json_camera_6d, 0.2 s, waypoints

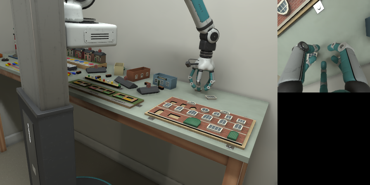R 316 -32 1111, -6 94 34, 51 -26 82, 47, tips 0 -31 147, 30 -10 146, 19 26 146, -19 25 147, -30 -10 146. Base. Camera 1244, 6 -94 -35
{"arm": {"position": [0.316, -0.032, 1.111], "rotation": [-0.855, -0.227, 0.466, 0.514, -0.263, 0.816], "gripper": 0.047, "thumb": [0.000, -0.031, 0.147], "index": [0.030, -0.010, 0.146], "middle": [0.019, 0.026, 0.146], "ring": [-0.019, 0.025, 0.147], "little": [-0.030, -0.010, 0.146]}, "base": [0.000, 0.000, 0.000]}

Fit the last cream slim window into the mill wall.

{"arm": {"position": [0.323, -0.041, 1.160], "rotation": [-0.765, -0.266, 0.587, 0.642, -0.232, 0.731], "gripper": 0.047, "thumb": [0.000, -0.032, 0.146], "index": [0.030, -0.010, 0.146], "middle": [0.019, 0.025, 0.146], "ring": [-0.019, 0.026, 0.147], "little": [-0.030, -0.010, 0.146]}, "base": [0.000, 0.000, 0.000]}
